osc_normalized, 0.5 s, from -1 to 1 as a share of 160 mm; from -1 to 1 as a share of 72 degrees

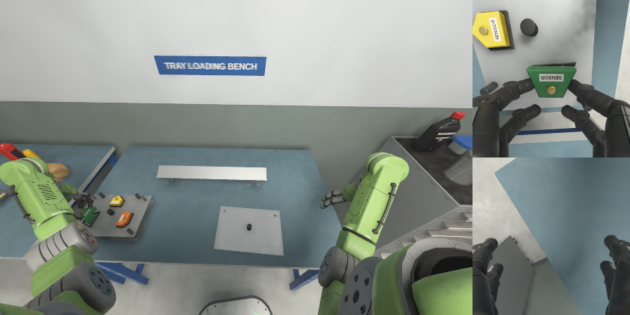R 376 -459 139, 0 0 -100, 57 82 0, 126, tips 18 -74 147, 18 74 147, -18 74 147, -18 -74 147. L 512 584 104, 0 0 -100, -97 25 0, 39, tips 18 27 147, 18 -28 147, -18 -21 146, -18 22 146. Base. Camera 114 -8 750, 70 -8 -71, -12 -99 0

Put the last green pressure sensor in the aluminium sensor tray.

[0.000, 0.000, 0.000, 0.000, 0.000, 0.000, -1.00, 0.000, 0.000, 0.000, 0.000, 0.000, 0.000, 0.000, 0.000, 0.000, 0.000, 0.000, 0.000, -0.021, 0.045, -0.081, 0.003, 0.001, 0.059, 0.62, 0.000, 0.028, -0.001, 0.006, -0.036, 0.006, 0.000, -0.030, 0.007, 0.000, 0.034, 0.006, 0.000, 0.000, 0.000]
